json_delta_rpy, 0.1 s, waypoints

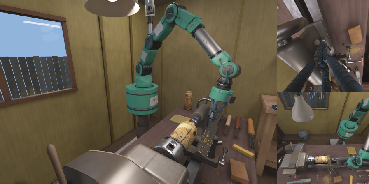R 698 -262 1069, -17 -12 -98, 91 35 -20, 2. Camera 799 -1012 1434, -62 74 -26, 77 64 -3

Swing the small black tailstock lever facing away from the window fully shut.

{"arm": {"position": {"x": -0.8, "y": 7.1, "z": -8.0}, "rotation": {"roll": 1.6, "pitch": -0.4, "yaw": -0.6}}}
